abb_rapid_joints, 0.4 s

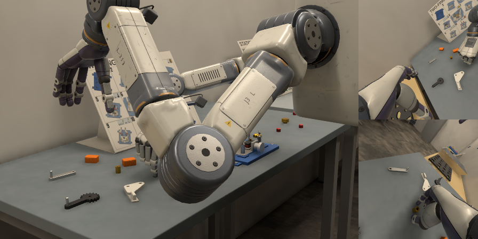R joints 72 -6 -93 67 100 -53 -46, 440 225 816, 0 0 -100, -35 94 0, 14, tips 15 26 124, 15 68 126, 6 44 74, -10 40 66, -21 39 59. L joints -14 58 57 126 75 -103 8, 355 482 1045, 0 0 -100, -100 0 0, 96, tips 15 12 123, 21 -106 124, 4 -106 125, -13 -107 122, -28 -104 102. Torso joints 663. Base. Camera -412 1016 1233, 68 -69 -24, -72 -70 -2
T_ROB_R: MoveAbsJ [72.2,-6.3,-93.2,66.7,100.3,-53.5,-46.2], vmax, fine, tool0;
T_ROB_R: g_MoveTo 14.4;
T_ROB_R: Set_thumb [15.0,26.1,124.4];
T_ROB_R: Set_index [15.4,67.6,125.5];
T_ROB_R: Set_middle [6.1,43.5,74.2];
T_ROB_R: Set_ring [-9.6,39.9,66.0];
T_ROB_R: Set_little [-21.1,39.2,59.2];
T_ROB_L: MoveAbsJ [-13.7,57.7,57.2,126.0,74.8,-102.9,7.9], vmax, fine, tool0;
T_ROB_L: g_MoveTo 96.0;
T_ROB_L: Set_thumb [15.1,12.0,123.1];
T_ROB_L: Set_index [21.1,-105.7,124.2];
T_ROB_L: Set_middle [4.0,-106.2,125.3];
T_ROB_L: Set_ring [-12.6,-106.9,121.5];
T_ROB_L: Set_little [-28.1,-104.4,102.2];
Set_torso [663.4];
Set_base [0.0,0.0,0.0];

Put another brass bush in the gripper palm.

T_ROB_R: g_MoveTo 5.0;
T_ROB_R: Set_thumb [15.0,32.1,124.4];
T_ROB_R: Set_index [15.4,60.5,125.7];
T_ROB_R: Set_middle [6.5,43.5,74.6];
T_ROB_R: Set_ring [-9.6,39.9,65.5];
T_ROB_R: Set_little [-21.7,39.3,58.5];
Set_base [0.0,-0.3,0.0];
